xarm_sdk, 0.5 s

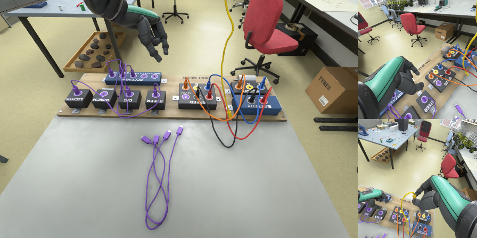R 582 -117 407, 6 40 -92, 99 -12 1, 0, tips 14 36 125, 16 57 126, 7 45 64, -10 43 57, -22 42 51. L 588 48 170, -17 -38 -91, -90 43 -1, 12, tips 15 -27 124, 15 -66 126, 7 -44 74, -10 -40 66, -21 -39 59. Base. Head 0 40. Camera 163 0 398, 64 0 -77, 0 -100 0
right.set_servo_cartesian([581.5, -116.9, 407.2, 179.5, -23.7, 83.4])
right.set_gripper_position(3)
right.move_thumb(14.1, 35.9, 124.7)
right.move_index(15.7, 57.4, 126.3)
right.move_middle(6.8, 45.2, 63.6)
right.move_ring(-10.1, 43.1, 56.7)
right.move_little(-21.6, 41.6, 51.4)
left.set_servo_cartesian([587.8, 48.2, 169.6, -179.6, -24.3, -115.5])
left.set_gripper_position(110)
left.move_thumb(15.1, -27.1, 124.4)
left.move_index(15.5, -65.6, 125.6)
left.move_middle(6.7, -43.5, 73.7)
left.move_ring(-9.6, -40.4, 66.3)
left.move_little(-21.2, -38.8, 59.2)
base.move(0.0, 0.0, 0.0)
head.move(0.0, 39.9)

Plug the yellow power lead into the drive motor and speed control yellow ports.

right.set_servo_cartesian([579.4, -99.8, 443.2, 179.4, -22.7, 79.7])
right.set_gripper_position(0)
right.move_thumb(16.0, 46.5, 121.6)
right.move_index(17.0, 47.0, 123.0)
right.move_middle(6.6, 44.6, 63.2)
right.move_ring(-10.5, 42.9, 55.8)
right.move_little(-21.4, 41.5, 51.2)
left.set_servo_cartesian([587.7, 48.0, 169.7, -179.6, -24.3, -115.5])
left.set_gripper_position(113)
left.move_thumb(15.0, -27.0, 124.4)
left.move_index(15.3, -65.7, 125.2)
left.move_middle(6.6, -43.5, 73.8)
left.move_ring(-9.7, -40.4, 65.7)
left.move_little(-21.0, -38.9, 59.2)
base.move(0.1, 0.0, 0.0)
head.move(0.2, 39.8)
